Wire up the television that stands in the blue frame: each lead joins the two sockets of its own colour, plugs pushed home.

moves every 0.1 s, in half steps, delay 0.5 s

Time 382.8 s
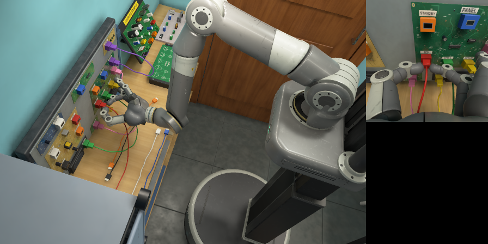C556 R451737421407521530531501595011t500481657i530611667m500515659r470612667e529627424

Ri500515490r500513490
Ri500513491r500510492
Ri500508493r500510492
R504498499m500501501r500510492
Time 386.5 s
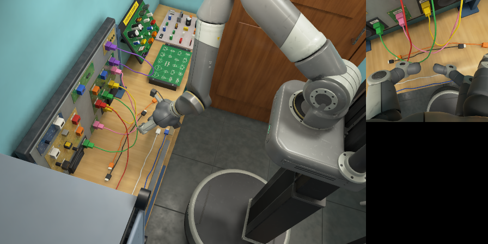C556 R492751414445582515555522580025t500475658i530623659m500523660r470625657e543601432

R561522561487558483500
R555516557487560483500
R552512554488560485500
R546510549489560487500
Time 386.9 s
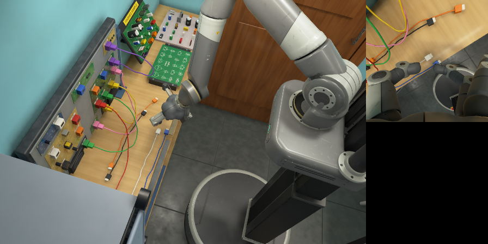C556 R509763427469594514582519554025t500475658i530623659m500523660r470625657e546603438

R542508544487560488500
R532504541488558490500
R517502536489556493500e441526421
R500500530488552496500e459530447
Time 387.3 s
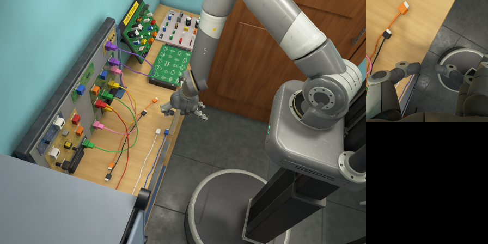C556 R522768439485598515598512516025t500475658i530623659m500523660r470625657e546603438

R481500530489542498500e465534457
R449502529494528500500
R420504525498514501500
R403506527
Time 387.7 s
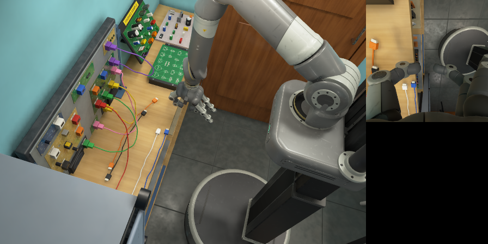C556 R532770450500600507595502469025t500475658i530623659m500523660r470625657e537605426

R400508528500500500500
R406512528
R419512523
R436512517
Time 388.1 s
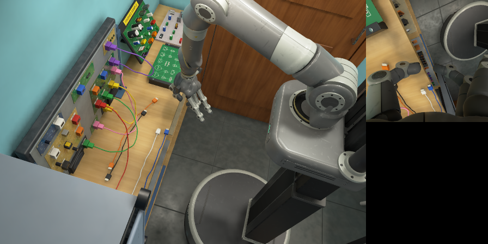C556 R528770458503600498576496436025t500475658i530623659m500523660r470625657e529612417

R455510512
R479504506
R494500502
hold
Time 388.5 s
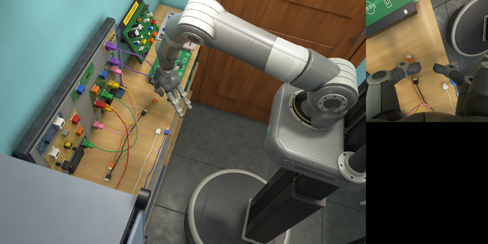C556 R506772464504600497575495434025t500475658i530623659m500523660r470625657e523625409

hold
R501514502
R501528502
R501536502
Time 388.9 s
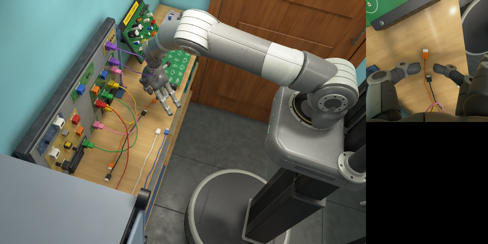C556 R496774467504600497575495434025t500475658i530623659m500523660r470625657e522632408

R500536500
R502534499
R500526500
R500522500
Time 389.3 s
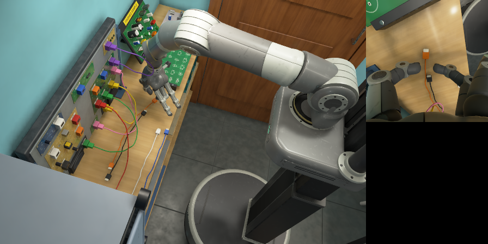C556 R496775467503600497575496434025t500475658i530623659m500523660r470625657e522633409

R498516501
hold
R501506497
Rt500499502
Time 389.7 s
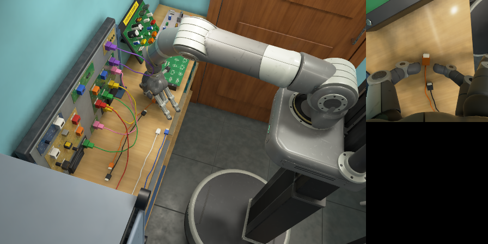C556 R496783467503600497575496434025t500475658i530623659m500523660r470625657e522639410

hold
Rt500502502i500502498m500496500
Rt500503501m500495500
Rt500503501
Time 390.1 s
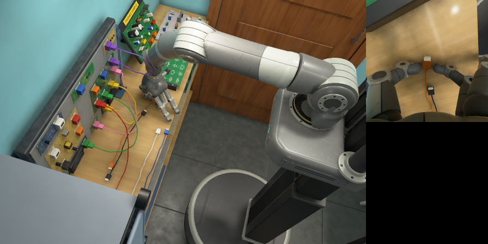C556 R495786467503600498575496434024t500476657i530623659m500523660r470625657e522642411

Rt500503501m500495500
Rm500495500
Rt500499501m500499500
Rt500499500i500502498m500498499r500498501
Rt500501499i500499501m500496497r500495504
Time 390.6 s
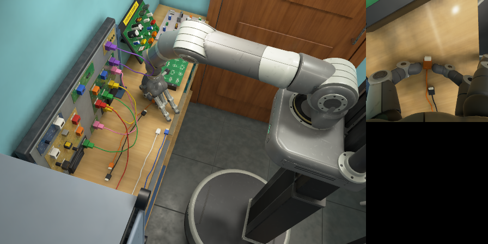C556 R495786467502600498575497434019t500477657i530622659m500520660r470625657e522642411

R503504497t500503499i500495504m500494497r500493506
R503498497i500492506r500492506
R504492499t500504500i500491507m500494498r500492506
R502478499t500504499i500492506m500494498r500492506
R500466500t500505499i500492505r500492505
R498464501i500496503m500493497r500492505
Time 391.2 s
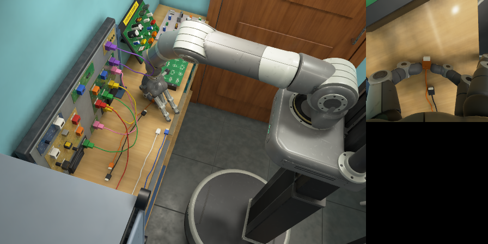C556 R495786467502600498575497434015t500478656i530620661m500516659r470622659e522642411

R500470500i500497502r500492505
R500482500i500496502r500492505
Ri500499501r500492505
Ri500499501r500491504
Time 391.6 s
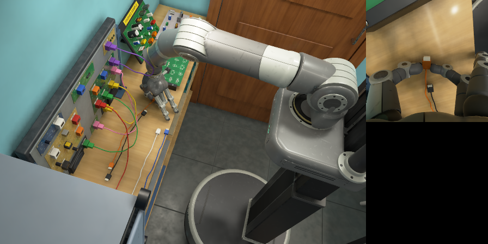C556 R496783467503600497575496434014t500479657i530611668m500516660r470613666e522640411

Ri500497501m500492497r500494503
R501496502i500500499r500496502
R498482505500498500500
R495462510500494500500
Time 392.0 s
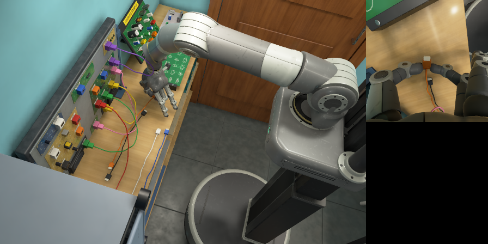C556 R496778467503600497575496434013t500480657i530606671m500516660r470604672e522635409

R492434518503490501500
R490410525505486502500
R488394526504484501500
R486384526503482501500
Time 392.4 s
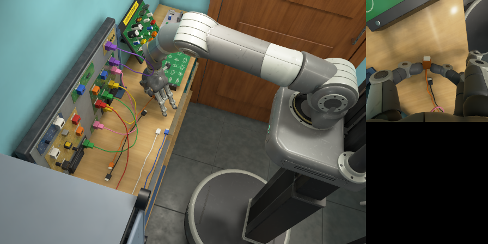C556 R496777467503600497575496434013t500480657i530601675m500516660r470596676e522635409

R485386523503480501500
R487392517506478498500
R490400508511478494500
R491404503516478492500
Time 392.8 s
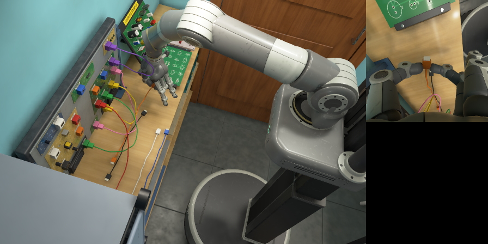C556 R494761472502600500581499441013t500479657i530601675m500516660r470595676e523624408

R490404502527476488500
R490404502537474484500e506464406
R491408499541474485500
R492416501545474488500
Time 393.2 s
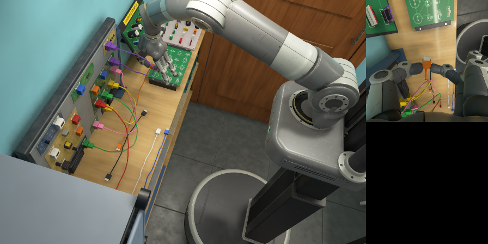C556 R491736476501600505589501455013t500479657i530601675m500516660r470595676e527608405

R494430502542474491500
R498442501536472493500
R506450498531474497500
R512456493527474499500
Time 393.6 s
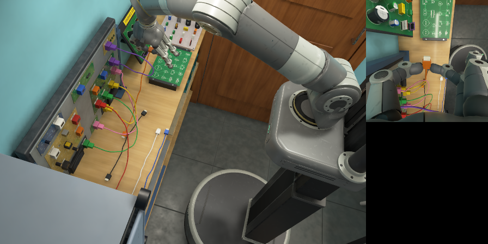C556 R489716477507597524596501471013t500479657i530601675m500516660r470595676e529598389

R517462487525476499500
R520468486524476502500
R522472484522476503500
R524474483520476503500
